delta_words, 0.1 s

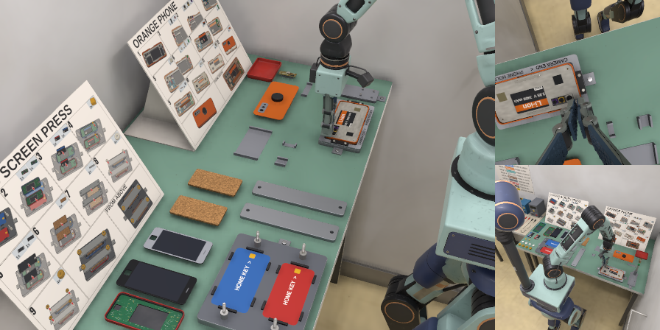R 212 893 1202, 2 100 0, -33 1 -94, 3. Base. Camera 933, 1 64 76, 100 -2 0

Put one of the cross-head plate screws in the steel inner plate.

R right 0 close 3
